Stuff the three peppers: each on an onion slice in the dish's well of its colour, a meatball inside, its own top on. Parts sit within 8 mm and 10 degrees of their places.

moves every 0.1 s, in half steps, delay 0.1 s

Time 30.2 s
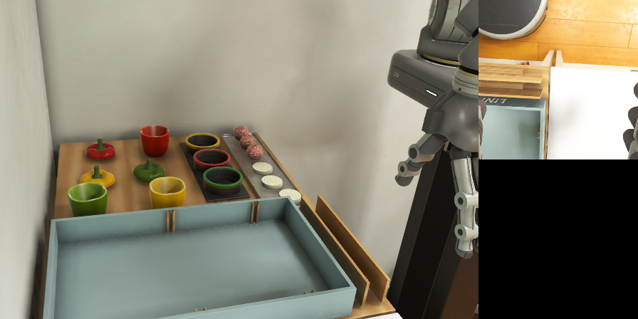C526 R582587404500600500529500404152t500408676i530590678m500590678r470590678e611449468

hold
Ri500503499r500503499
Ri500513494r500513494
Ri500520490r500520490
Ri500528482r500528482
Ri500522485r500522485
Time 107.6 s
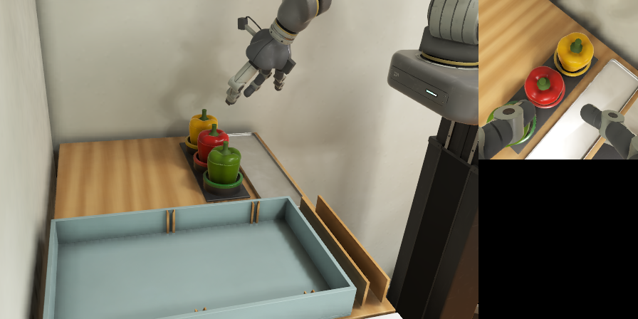C526 R508591528459587528556500583050t500462676i530625657m500535679r470624657e586449484

hold
hold
hold
hold
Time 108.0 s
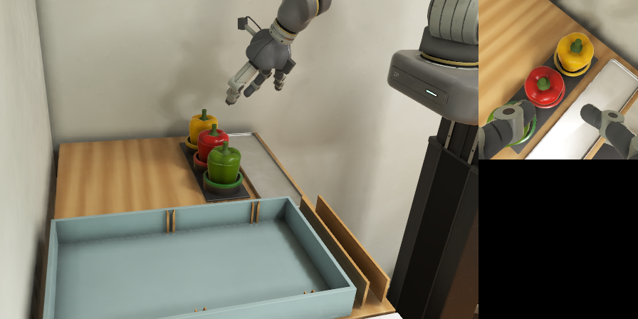C526 R508591528459587528556500583050t500462676i530625657m500535679r470624657e586449484

done
